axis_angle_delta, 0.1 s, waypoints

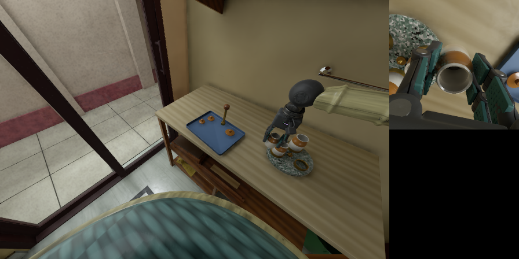R 626 -23 150, 0 1 -100, 0 100 1, 45. Camera 116 46 603, 56 41 -72, 59 -81 0

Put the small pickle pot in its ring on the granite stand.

position: 1.8 -7.4 1.6; rotation: -0.86 -0.49 0.12 0.4; gripper: 3.5
